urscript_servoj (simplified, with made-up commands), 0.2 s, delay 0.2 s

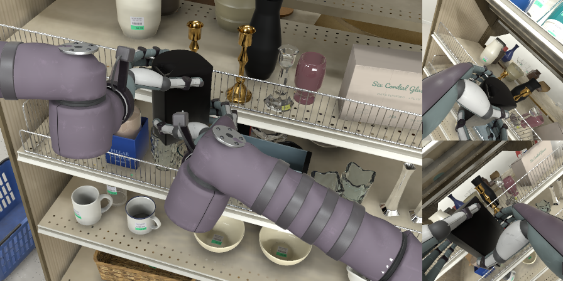R joints 56 58 113 132 55 -74 -30, 544 -28 1136, 61 73 -31, 76 -65 0, 87, tips 15 -8 140, 21 94 141, 4 94 141, -13 94 136, -27 92 121. L joints 41 24 98 116 73 -69 -10, 554 -15 1212, 74 -61 -29, -61 -79 8, 94, tips 21 -2 143, 29 -103 143, 4 -118 140, -13 -118 135, -29 -115 116. Torso joints 460. Camera -98 -236 1677, 73 18 -66, 28 -96 6
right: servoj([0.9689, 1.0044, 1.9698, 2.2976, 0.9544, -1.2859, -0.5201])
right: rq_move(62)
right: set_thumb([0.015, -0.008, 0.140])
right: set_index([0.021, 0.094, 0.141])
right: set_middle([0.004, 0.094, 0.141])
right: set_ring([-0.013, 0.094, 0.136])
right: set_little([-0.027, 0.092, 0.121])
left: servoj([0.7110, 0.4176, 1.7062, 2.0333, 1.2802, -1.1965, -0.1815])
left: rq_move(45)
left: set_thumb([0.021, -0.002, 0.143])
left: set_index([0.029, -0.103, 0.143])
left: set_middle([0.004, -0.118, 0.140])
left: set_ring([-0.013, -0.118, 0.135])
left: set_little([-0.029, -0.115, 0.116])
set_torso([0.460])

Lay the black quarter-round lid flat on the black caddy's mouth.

right: servoj([0.9691, 1.0037, 1.9695, 2.2989, 0.9536, -1.2873, -0.5190])
right: rq_move(95)
right: set_thumb([0.017, 0.019, 0.141])
right: set_index([0.020, 0.079, 0.140])
right: set_middle([0.004, 0.087, 0.140])
right: set_ring([-0.013, 0.091, 0.136])
left: servoj([0.7089, 0.4175, 1.7048, 2.0326, 1.2795, -1.1969, -0.1815])
left: rq_move(0)
left: set_thumb([0.016, 0.026, 0.136])
left: set_index([0.024, -0.119, 0.138])
left: set_ring([-0.013, -0.117, 0.135])
left: set_little([-0.030, -0.115, 0.116])
